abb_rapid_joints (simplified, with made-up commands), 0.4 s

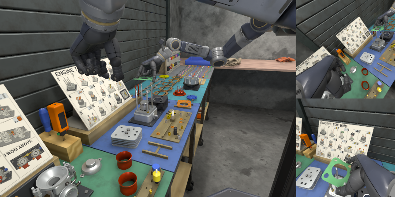R joints 33 53 -66 84 47 -58 48, 603 -44 223, 0 53 -85, 100 0 0, 56, tips 15 0 125, 15 98 126, 6 44 71, -10 40 63, -21 40 57. L joints 86 86 -70 80 106 -79 -22, 461 438 356, -6 -17 -98, -94 34 0, 8, tips 17 -31 106, 18 -63 107, 7 -44 74, -10 -40 66, -22 -39 59. Torso joints 674. Base. Camera 231 735 457, 39 -84 -37, -91 -41 -4
T_ROB_R: MoveAbsJ [32.6,52.9,-65.6,83.6,47.2,-57.6,48.4], v10, fine, tool0;
T_ROB_R: g_MoveTo 56.1;
T_ROB_R: Set_thumb [15.3,-0.3,124.7];
T_ROB_R: Set_index [15.0,97.9,125.8];
T_ROB_R: Set_middle [6.2,43.7,71.2];
T_ROB_R: Set_ring [-9.6,40.4,63.3];
T_ROB_R: Set_little [-21.4,39.5,57.2];
T_ROB_L: MoveAbsJ [85.6,85.7,-70.3,80.5,106.4,-78.6,-22.2], v10, fine, tool0;
T_ROB_L: g_MoveTo 7.5;
T_ROB_L: Set_thumb [17.2,-31.0,106.0];
T_ROB_L: Set_index [17.9,-63.3,107.3];
T_ROB_L: Set_middle [6.6,-43.7,73.7];
T_ROB_L: Set_ring [-9.7,-40.1,66.1];
T_ROB_L: Set_little [-21.6,-38.9,59.2];
Set_torso [674.4];
Set_base [0.0,0.0,0.0];

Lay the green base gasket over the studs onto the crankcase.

T_ROB_R: MoveAbsJ [32.8,51.0,-66.3,82.4,46.1,-55.6,47.1], v50, fine, tool0;
T_ROB_R: g_MoveTo 52.7;
T_ROB_R: Set_thumb [15.3,2.2,125.0];
T_ROB_R: Set_index [15.1,96.0,126.3];
T_ROB_R: Set_middle [6.2,43.7,71.1];
T_ROB_R: Set_ring [-9.7,40.5,63.9];
T_ROB_R: Set_little [-21.0,39.7,57.8];
T_ROB_L: g_MoveTo 7.2;
T_ROB_L: Set_thumb [17.3,-31.0,106.0];
T_ROB_L: Set_index [18.3,-62.7,107.3];
T_ROB_L: Set_middle [6.6,-43.7,73.1];
T_ROB_L: Set_ring [-9.7,-40.3,65.9];
T_ROB_L: Set_little [-21.5,-39.2,58.5];
